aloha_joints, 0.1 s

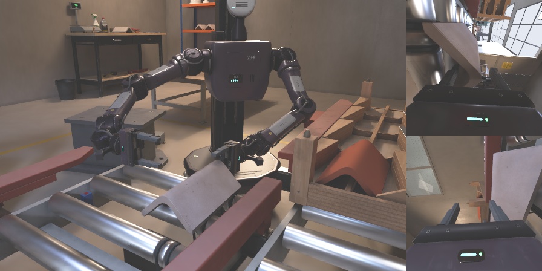R joints 48 64 -58 51 -10 68 -28, 642 -437 574, 63 78 -2, -1 -1 -100, 71. L joints 51 3 -92 65 26 -4 -33, 594 -242 493, 63 -77 0, 0 0 100, 74. Torso joints 288. Camera 1549 -482 919, -93 19 -31, 20 98 0
[0.886, 0.055, -1.606, 1.128, 0.445, -0.069, -0.579, 0.67, 0.833, 1.112, -1.008, 0.898, -0.173, 1.180, -0.484, 0.65, 0.288]

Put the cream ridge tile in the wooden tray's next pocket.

[0.894, -0.061, -1.583, 0.952, 0.429, -0.018, -0.562, 0.31, 0.833, 1.112, -1.007, 0.900, -0.173, 1.179, -0.484, 0.65, 0.288]
